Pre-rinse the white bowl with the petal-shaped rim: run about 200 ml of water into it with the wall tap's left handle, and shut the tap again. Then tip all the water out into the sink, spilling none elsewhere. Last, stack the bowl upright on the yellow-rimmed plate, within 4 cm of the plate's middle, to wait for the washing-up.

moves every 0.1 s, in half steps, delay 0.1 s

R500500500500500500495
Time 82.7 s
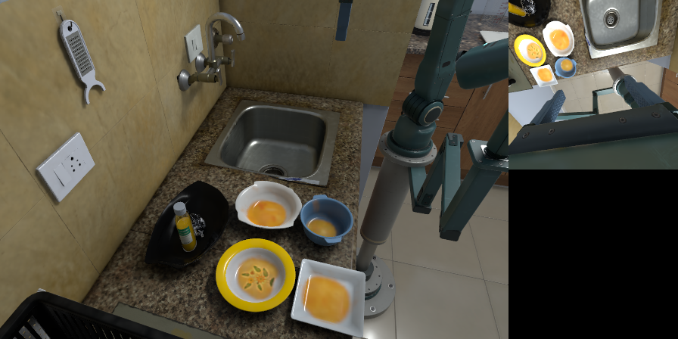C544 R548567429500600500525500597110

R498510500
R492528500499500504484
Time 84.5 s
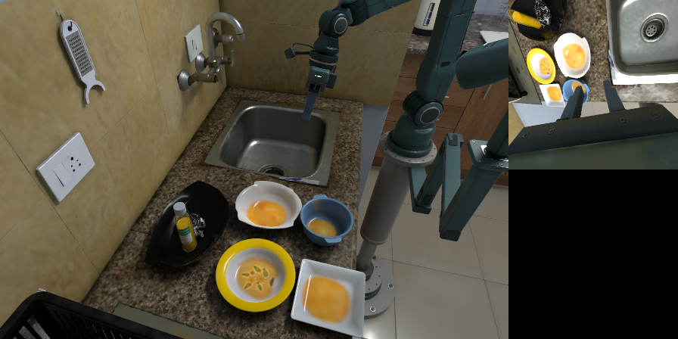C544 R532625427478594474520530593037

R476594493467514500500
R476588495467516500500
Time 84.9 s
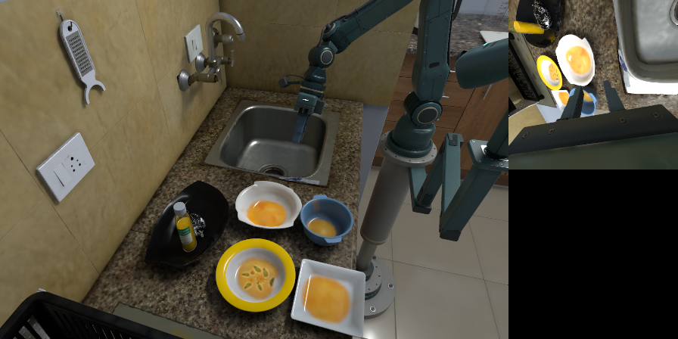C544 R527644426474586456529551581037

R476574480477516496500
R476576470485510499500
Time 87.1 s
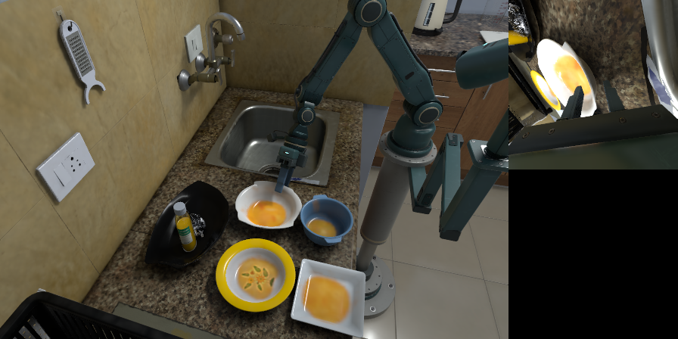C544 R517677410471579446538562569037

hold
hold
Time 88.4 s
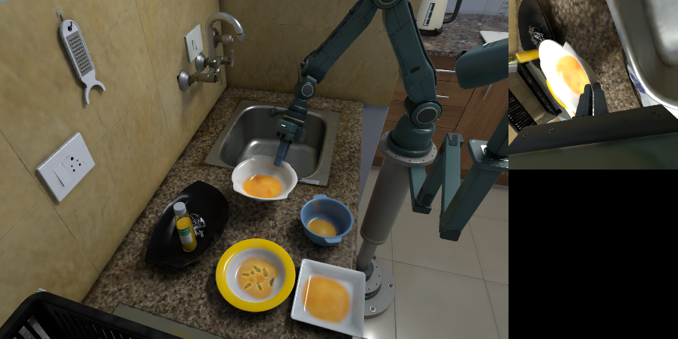C544 R515663426465578448544562565005

R507500617500522500500
R505500617500522500500
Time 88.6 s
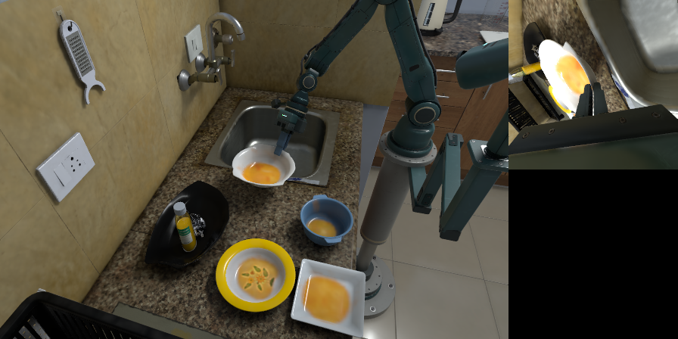C544 R515663438462579451549562562005

R507500617500522500500
R507500617500522500500
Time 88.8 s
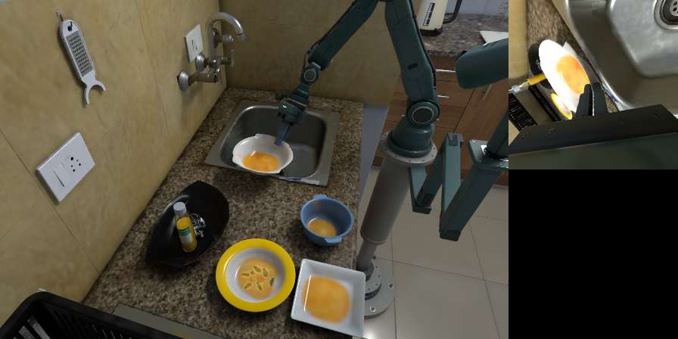C544 R516663450458579454553562558005

R507504617500522500500
R505508617500522500500
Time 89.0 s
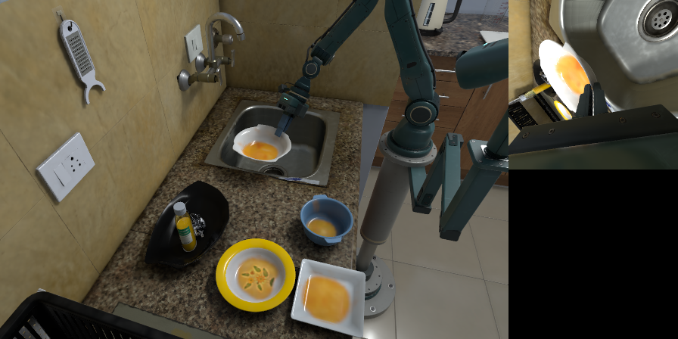C544 R517663462455579458558562553005

R504522611500522500500
R503538607500522502500
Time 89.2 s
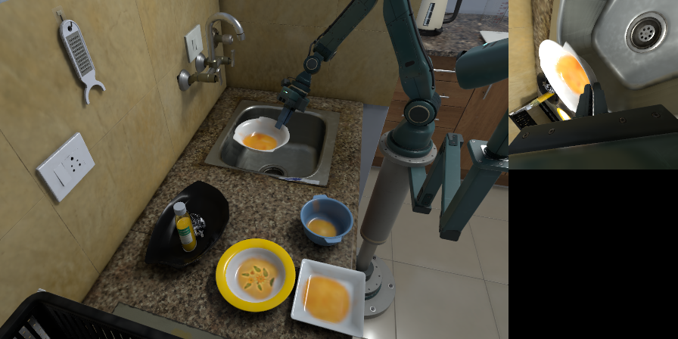C544 R517664474452579461562562549005

R502564589500520502500
R498584572502516500500
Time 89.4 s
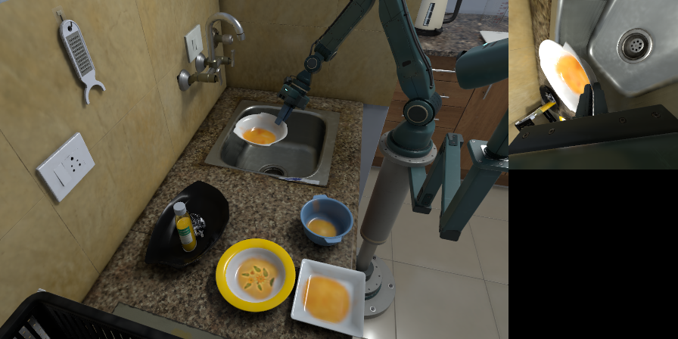C544 R518669484449578465565562544005

R495602546502512500500
R495610525500510500500
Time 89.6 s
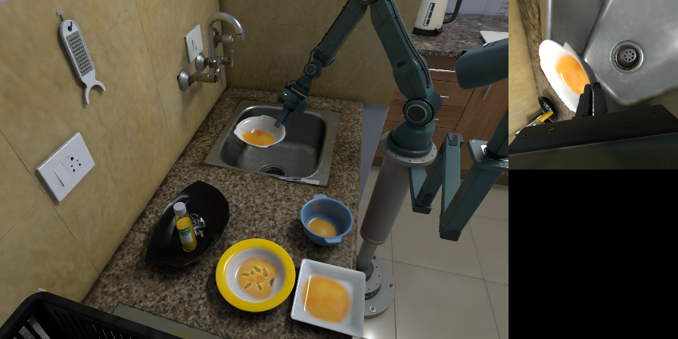C544 R517678491447579468567562541005

R494614511500508500500
R493614504500506500500
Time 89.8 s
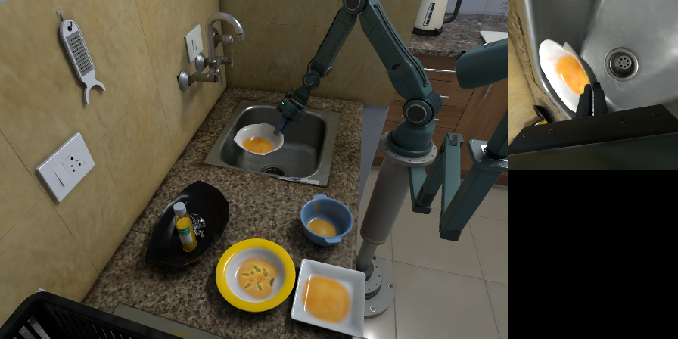C544 R517690493446579470569562538005

R492610502500506500500
R492606502500506502500
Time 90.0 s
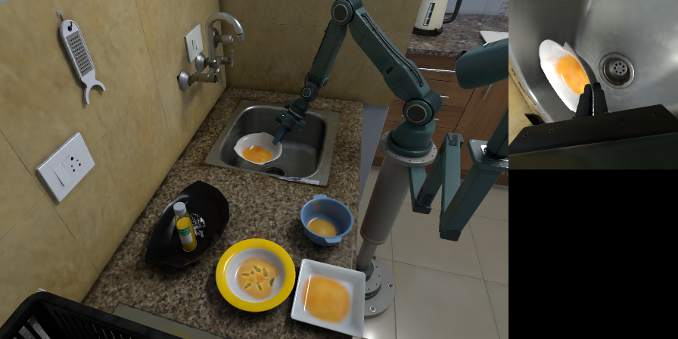C544 R516701493446579471570562537005

R494592501
R496574501500502500500
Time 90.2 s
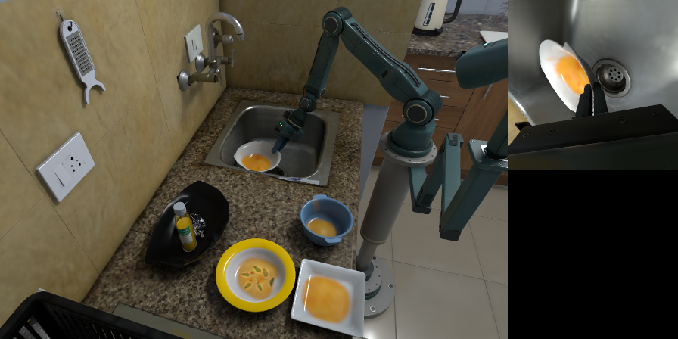C544 R515712493445579472570562536005

R498548502
R500532502
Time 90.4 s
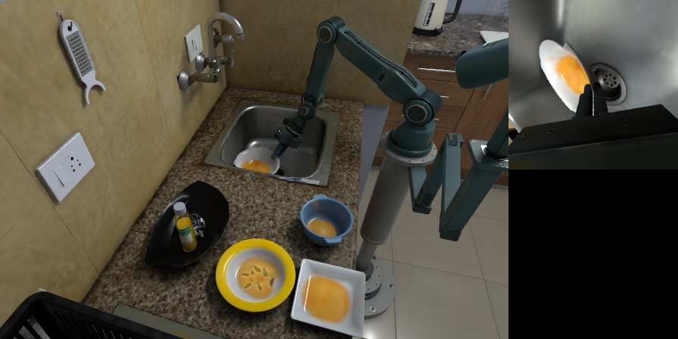C544 R515719493445579472570562535005

R502516500
R502506500
